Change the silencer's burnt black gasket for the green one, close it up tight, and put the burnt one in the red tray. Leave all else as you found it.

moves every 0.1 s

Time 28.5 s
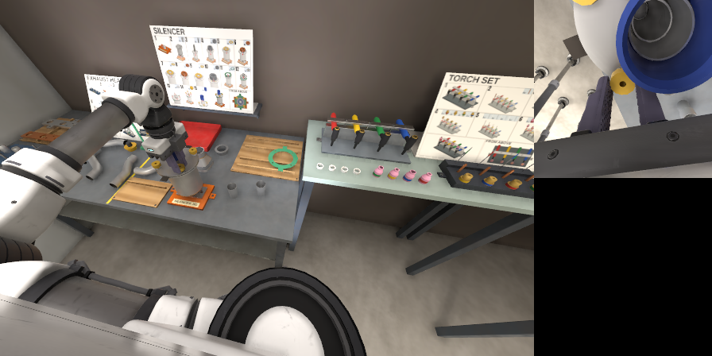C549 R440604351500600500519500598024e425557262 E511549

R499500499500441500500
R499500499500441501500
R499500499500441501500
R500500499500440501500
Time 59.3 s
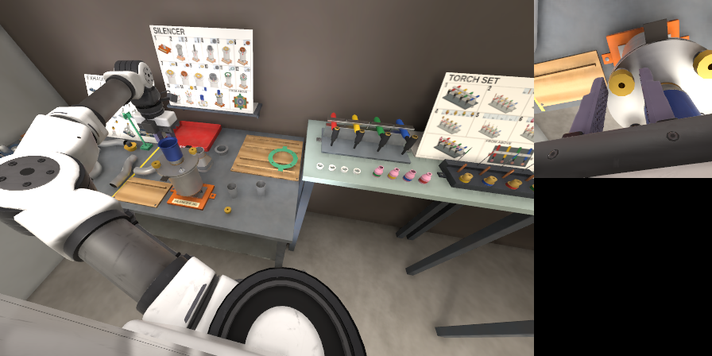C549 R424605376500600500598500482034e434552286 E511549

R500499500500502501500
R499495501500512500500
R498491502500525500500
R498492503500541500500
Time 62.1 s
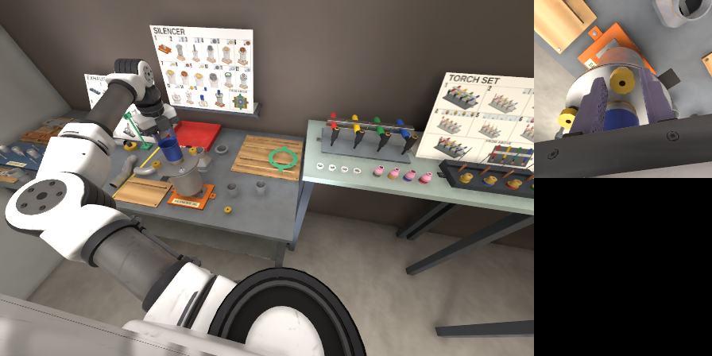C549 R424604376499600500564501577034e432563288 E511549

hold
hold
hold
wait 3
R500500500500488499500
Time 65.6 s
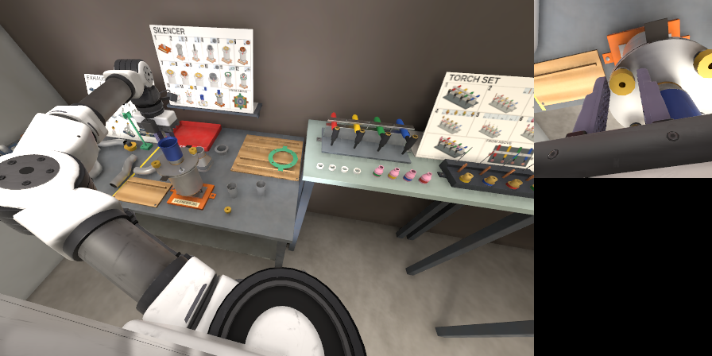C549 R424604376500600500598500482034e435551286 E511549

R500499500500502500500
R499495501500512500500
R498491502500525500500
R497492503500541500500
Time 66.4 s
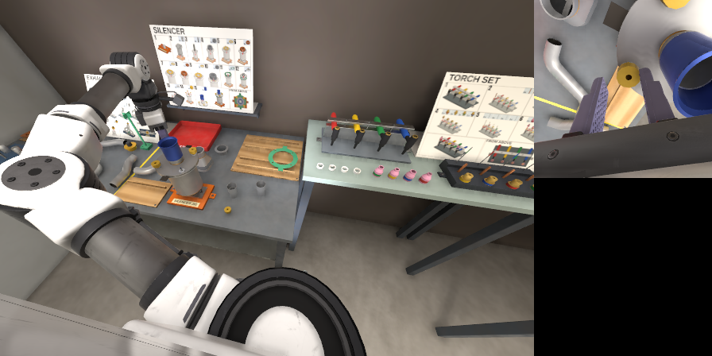C549 R423601377500600500538500408034e435553288 E511549

R500500500499560500500
R500500500500559500500
R500500500500559500500
R499500499500560500500
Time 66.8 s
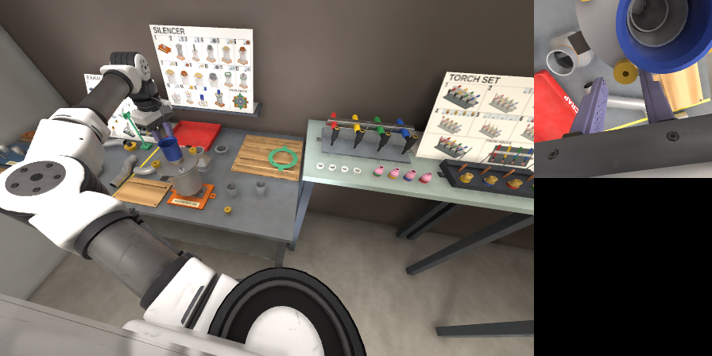C549 R423601377500600500464500407034e434556288 E511549

R500500500499560499500
R500500500499560500500
R500500501500560500500
R500500500500559499500
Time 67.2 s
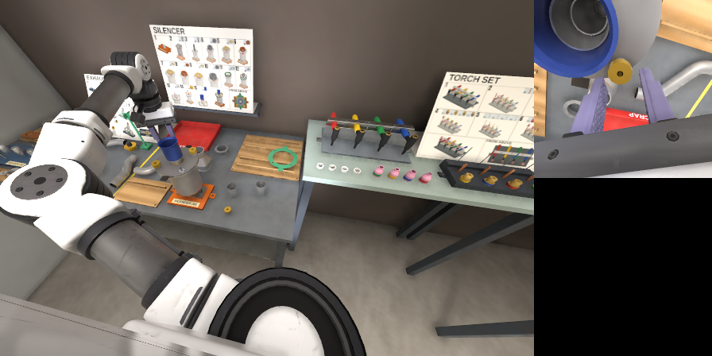C549 R423601377499600500405499468034e434557289 E511549

R500500500499559499500
R500500500500560500500
R500500500500560500500
R500500500500560500500
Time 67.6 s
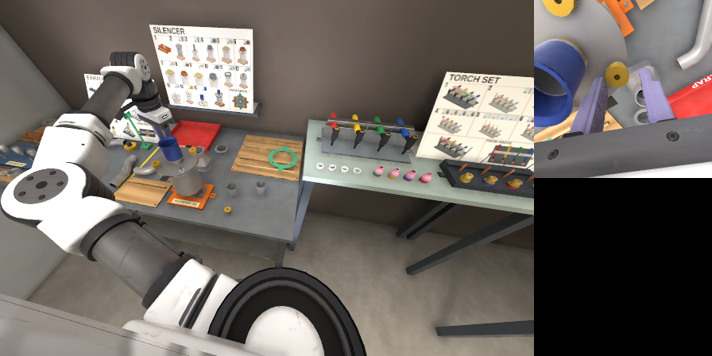C549 R422601377500600500421500561034e433559289 E511549

R500500501499560500500
R500500500499559500500
R501500500499559499500
R501502498499560499500
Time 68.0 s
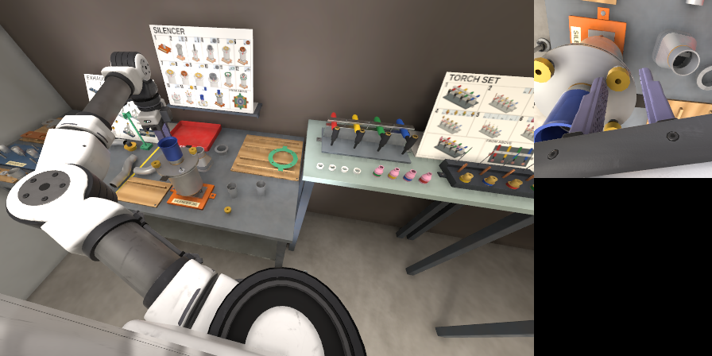C549 R423601377500600500496500600034e433560289 E511549

R502504497500558500500
R502507496500548500500
R502509497500534500465
R502507499500519500500
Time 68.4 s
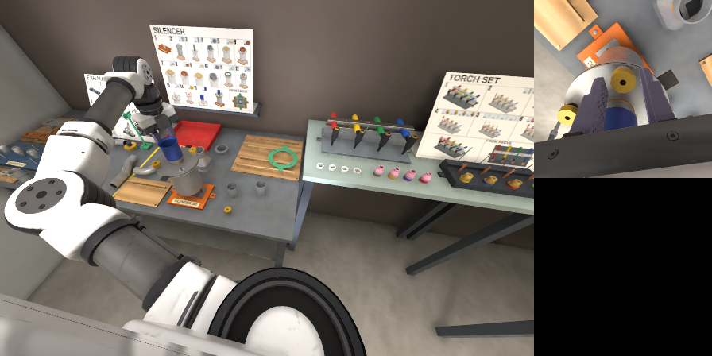C549 R423603376500600500561500579034e432563288 E511549

hold
hold
hold
hold
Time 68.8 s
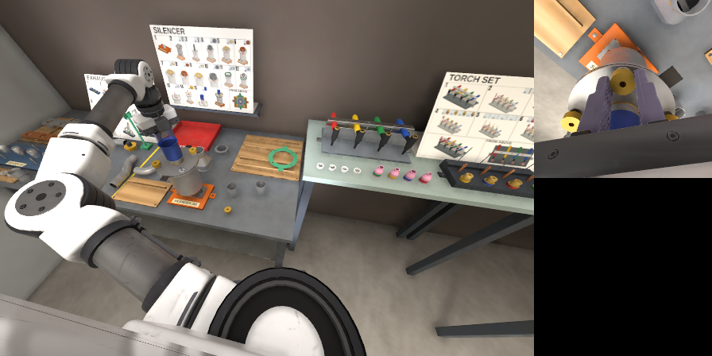C549 R424604376499600500566500575024e432563287 E511549

hold
hold
R500500500500488500500
R500500500500474500500
R500500500500458500500
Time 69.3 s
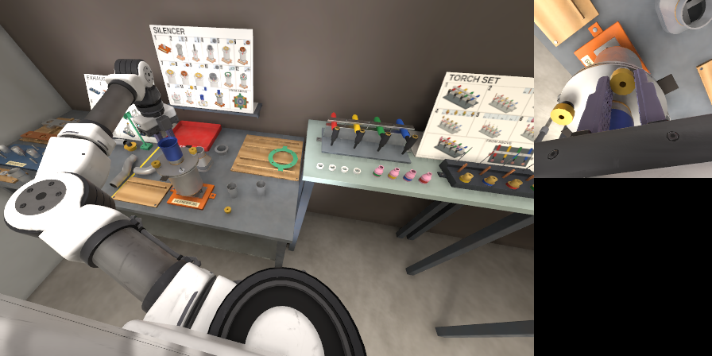C549 R424604376499600500545500590024e432563287 E511549

R500500500500447500500
R500500500500442500500
R500500499501440500500
R500500499501440500500e499499499
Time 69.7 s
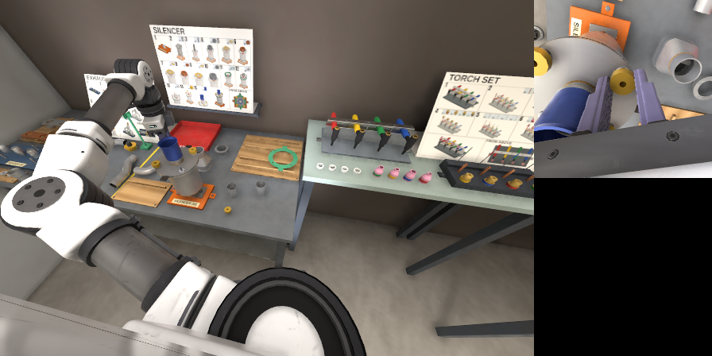C549 R424604376500600500462500593024e432561287 E511549

R500500499500440500500
R500500499500440501500
R500500499500440501500
R500500498500440501500
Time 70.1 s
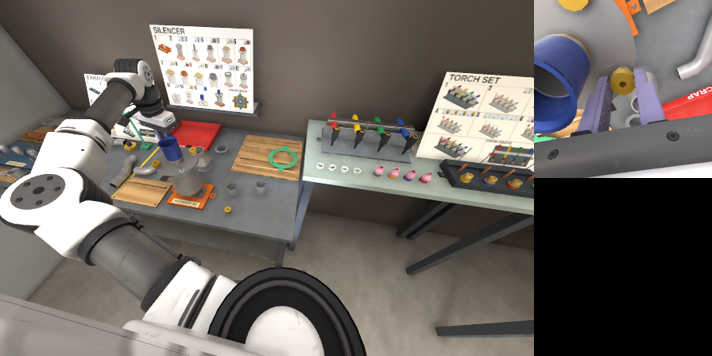C549 R424604376500600500405500530024e432560287 E511549

R500500498500440501500
R500500498500441501500
R501500498500441501500
R501500498500440501500
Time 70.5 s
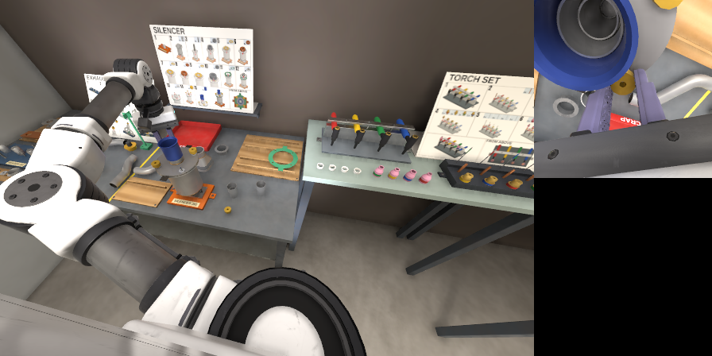C549 R423604376500600500415500447024e432558287 E511549

R501500498500440501500
R501500498499440500500
R501500498499440500500e501498500
R501500499500441500500
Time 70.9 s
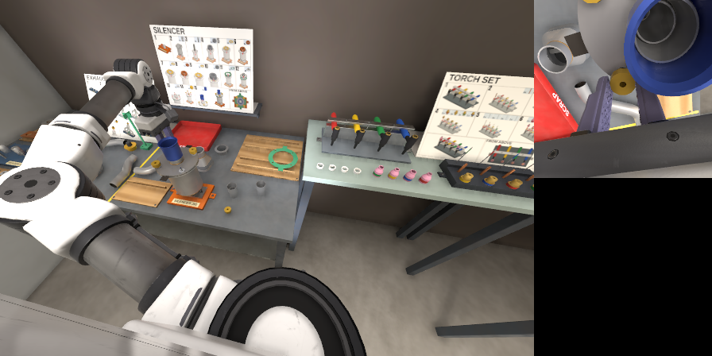C549 R423604376500600500476500403024e433556286 E511549

R501500499500441500500
R501500499500440500500
R501500499500440500500
R501500499500440500500
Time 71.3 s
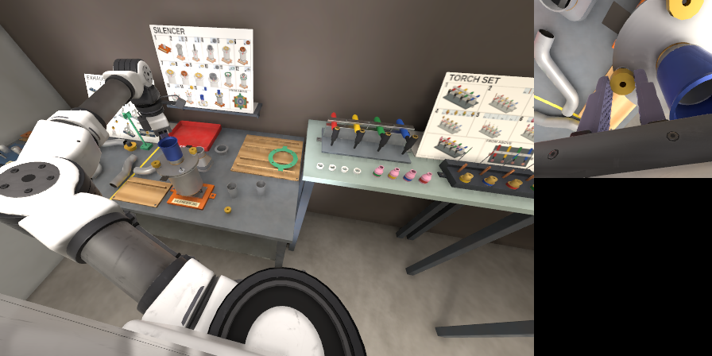C549 R423604376500600500567500426024e434554286 E511549

R501500499500442500500
R501500499500452501500
R501500499500466501510
R501500500500482500500
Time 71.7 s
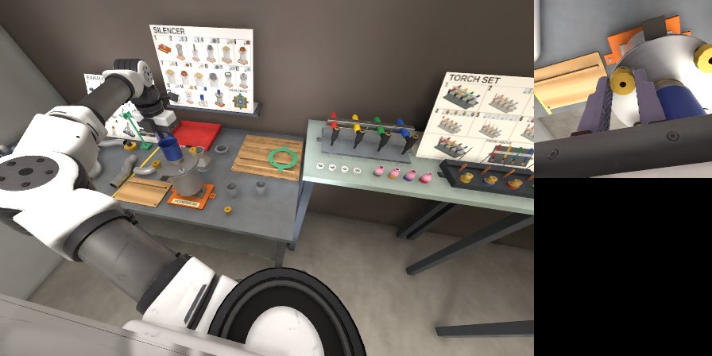C549 R424604376500600500598500479024e434551286 E511549

R501500500500493500500
hold
hold
R499500499
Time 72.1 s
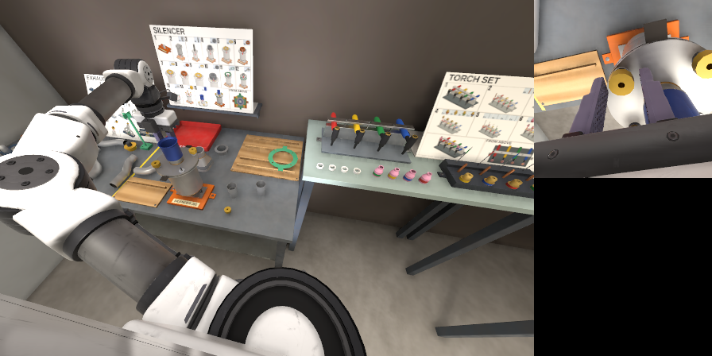C549 R424604376500600500598500482034e435551286 E511549

R499499500500503500500
R499495501500513500500
R499491503500525500500
R498492503500540500500
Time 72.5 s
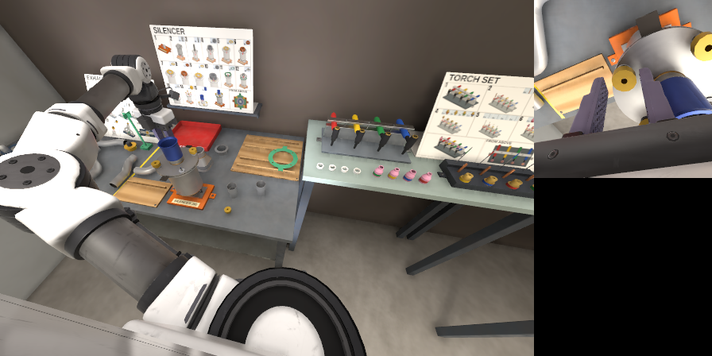C549 R423602376500600500593500464034e435551287 E511549

R498495504500553500500
R498498503499559500500
R499499501499560500500
R500500500500559499500
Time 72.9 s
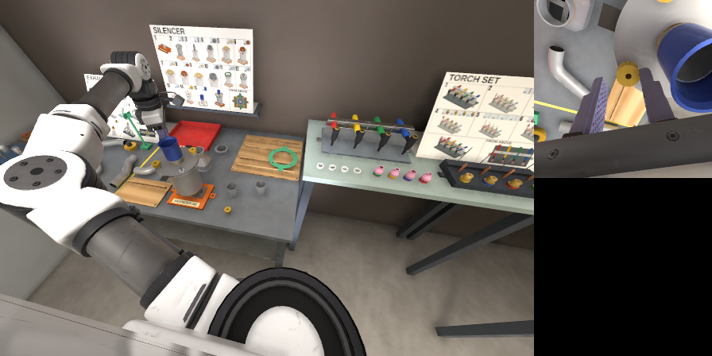C549 R423600377500600500528500404034e435553289 E511549

R500500500500559499500
R500500500500560500500
R500500500500560500500
R500500499500560500500
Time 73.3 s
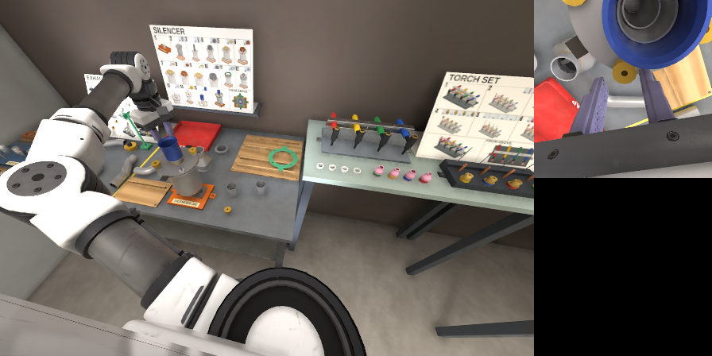C549 R423600377500600500454500411034e434556289 E511549

R500500500500560500500
R500500500499559500500
R500500500499559500500
R500500500499560499500
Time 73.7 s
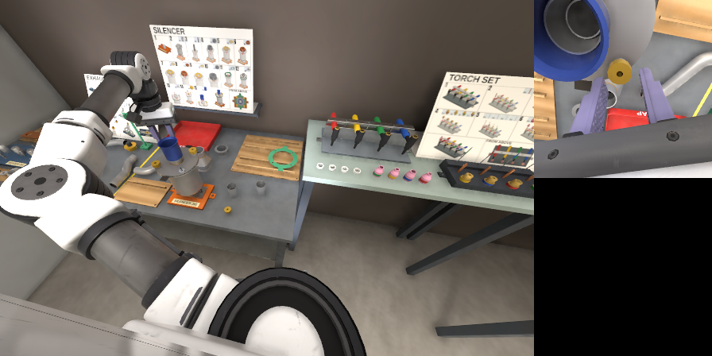C549 R423600377500600500401499489034e434557289 E511549

R500500500500560499500
R500500501500560499500
R500500500500560500500
R500500500500560500500
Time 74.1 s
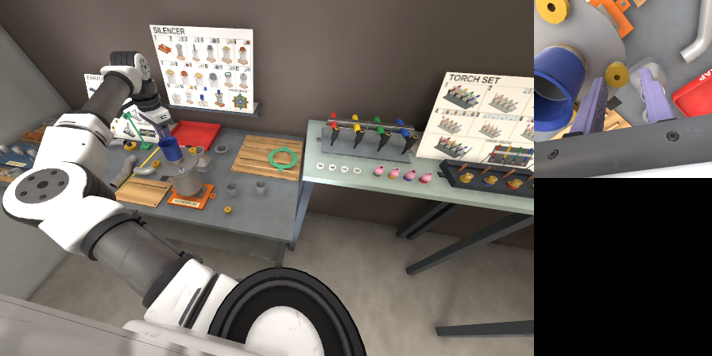C549 R423600377500600500428500570034e433559289 E511549

R500500500499559500500
R500500500499559500500
R501500500499560500500
R501502498500560499500
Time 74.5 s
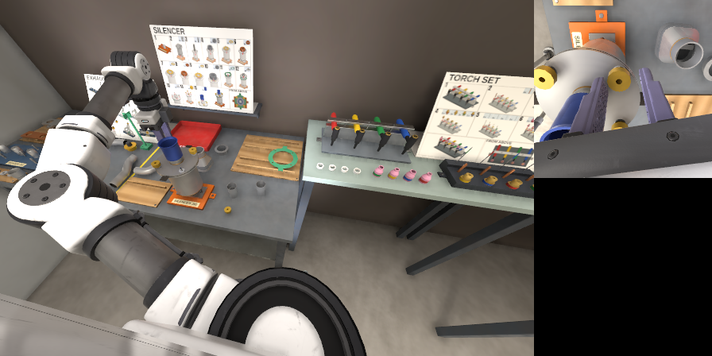C549 R423600377499600500496500600034e433560289 E511549

R502504497500558499500
R502508496500547500500
R502509497500534500465
R501506499499519500500
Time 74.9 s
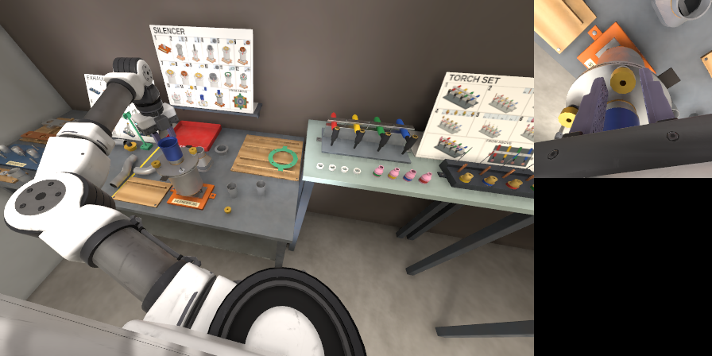C549 R423604376500600500564500577034e432563287 E511549

R500502500
R501500500500501500500
hold
hold
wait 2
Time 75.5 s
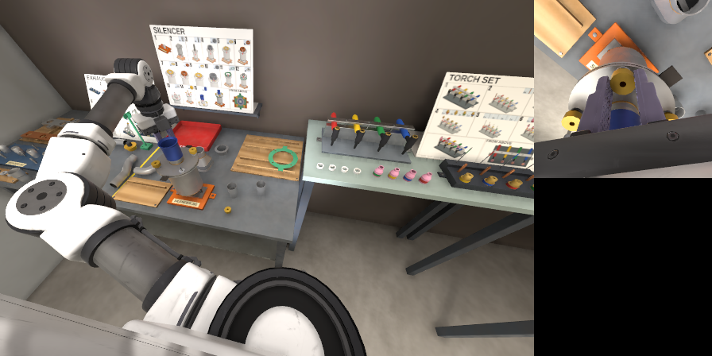C549 R424604376500600500566500575024e432563288 E511549

R500500500500488500500
R500500500500473500500
R500500500500458500500
R500500500500447500500
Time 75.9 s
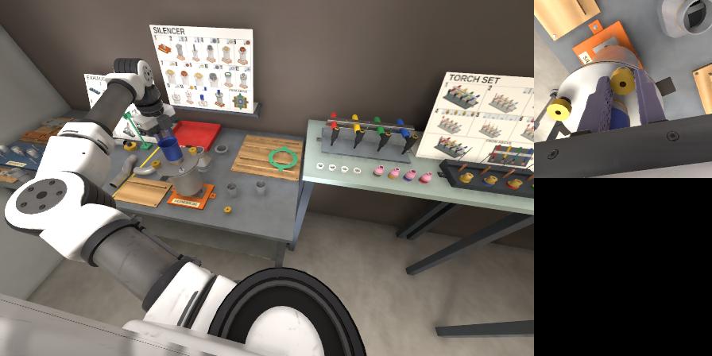C549 R423604376500600500536500593024e432562288 E511549

R500500500501442500500
R500500499501441501500e499499499
R500500499500441501500
R500500499500440500500
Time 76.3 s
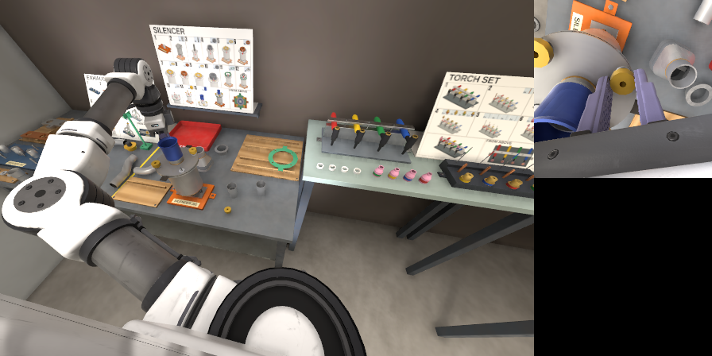C549 R424604376500600500453500588024e432562288 E511549

R500500499501440500500
R500500499501440501500
R500500499500441501500
R501500499500441501500
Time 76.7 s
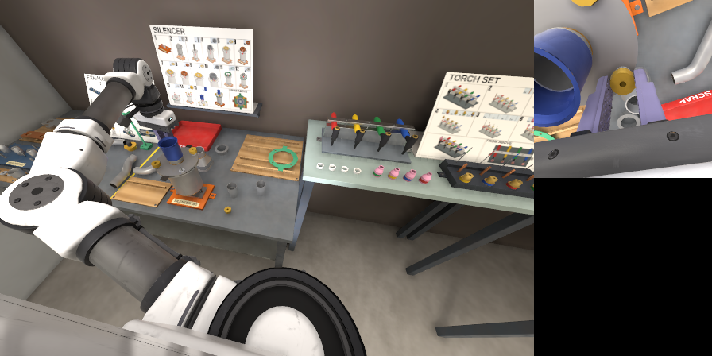C549 R424604376500600500402500521024e432560287 E511549

R501500499500440501500
R501500499500440501500
R501500499500441501500
R501500499500441500500
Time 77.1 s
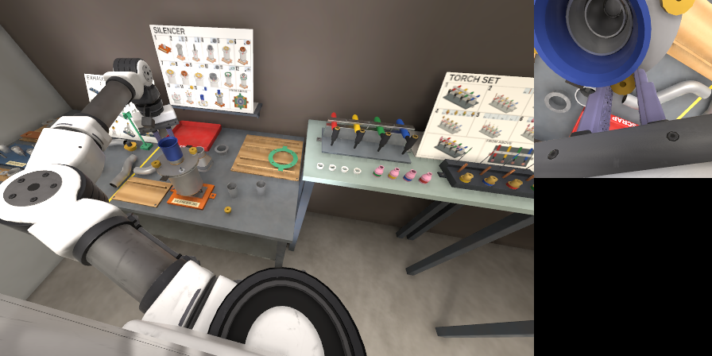C549 R423603376500600500421500439024e433558287 E511549

R501500499500441500500
R501500499500440500500
R501500499500440500500e500498500
R501500499500441500500
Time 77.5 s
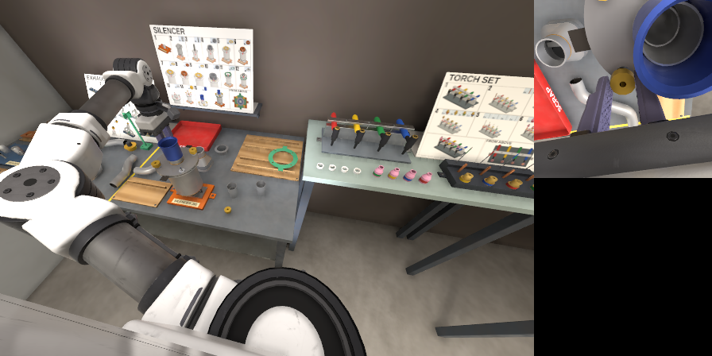C549 R423604376500600500496500400024e433556287 E511549

R501500500500441500500
R501500500500440500500
R501500500500440500500
R500500500500443500500
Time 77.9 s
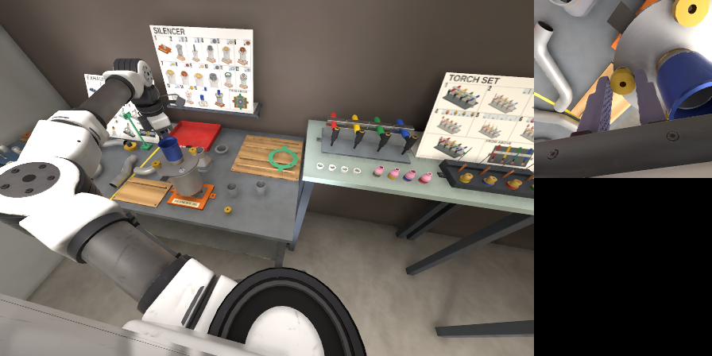C549 R424604376500600500574500433024e434554287 E511549

R500500500500453500500
R500499500500465501500
R500498500500481501500
R500497500
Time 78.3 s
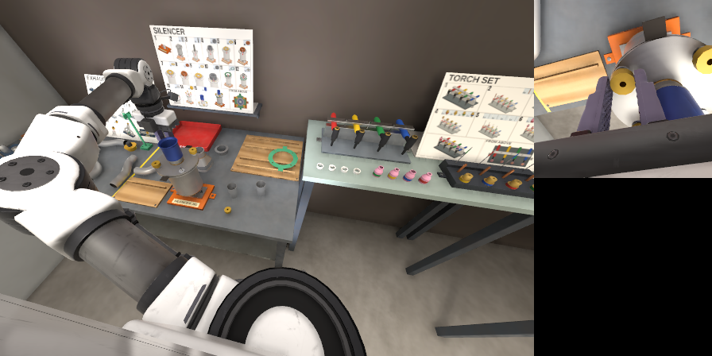C549 R424603376499600500598501479024e434552287 E511549

hold
R500499500
hold
hold
R500487500
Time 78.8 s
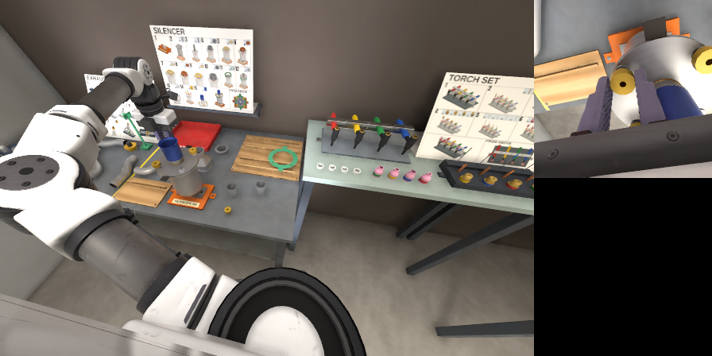C549 R424603376499600500598500479024e435551287 E511549

R499473500
R496461498500503500500
R491460496500507500500
R486473493500511500500
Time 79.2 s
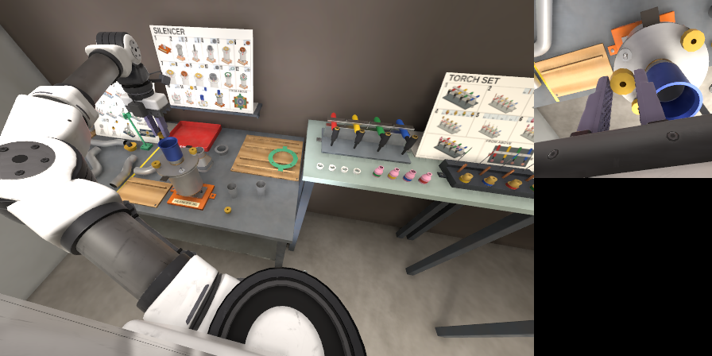C549 R422591375500600500597500476024e437546287 E511549

R480492491500515500500
R473514487499520499500
R469530485499524499500
R469540485500525500500
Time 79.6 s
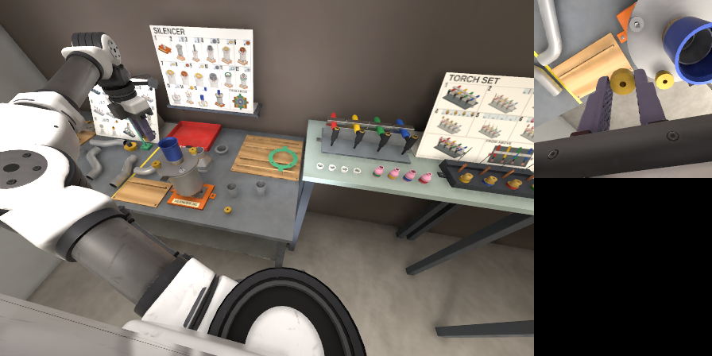C549 R413590371500600499588499453024e434549285 E511549

R470542485501524500500
R470542485500523500500
R470542486500523500500
R472543487500522500500
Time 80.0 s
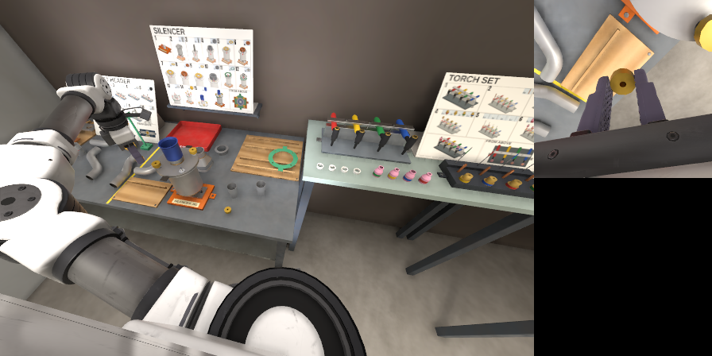C549 R400608365500600500566499425024e429559280 E511549

R476545488500520500500
R482548491500515501500
R488550494500510501500
R494550497
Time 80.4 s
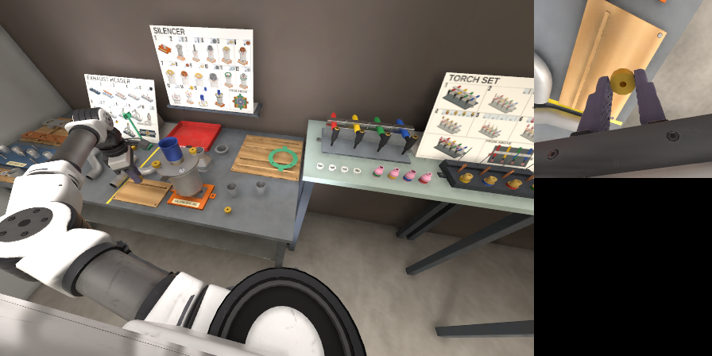C549 R390631360500600499544500410024e426569277 E511549

R498548499
R500537500501500500500
R501525500
R500515500500500500500
